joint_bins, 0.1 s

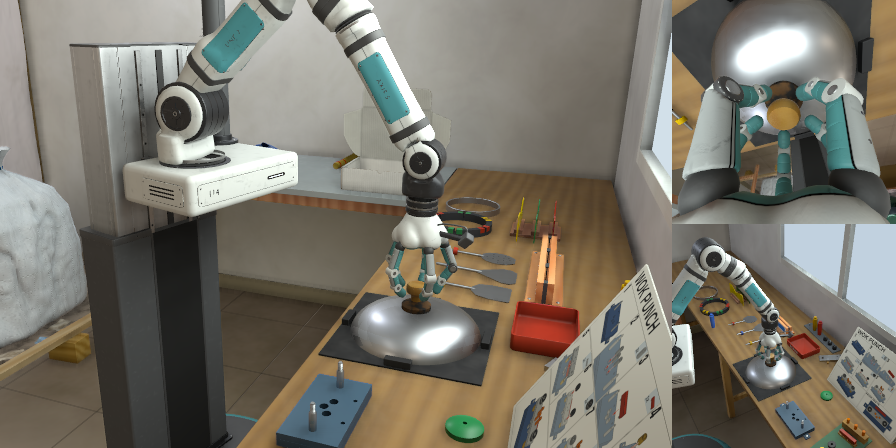R joints -17 36 113 0 31 166, 518 139 98, -1 0 -100, -86 -51 1, 57, tips 0 -36 146, 35 -11 147, 22 29 147, -22 30 146, -35 -11 147. Torso joints 711. Base. Camera 1032 -853 578, -55 78 -31, 81 58 1

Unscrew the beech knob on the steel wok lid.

128 128 128 128 128 129 92 128 128 128 128 128 128 128 128 128 128 128 128 128 128 128 128 128 128 128
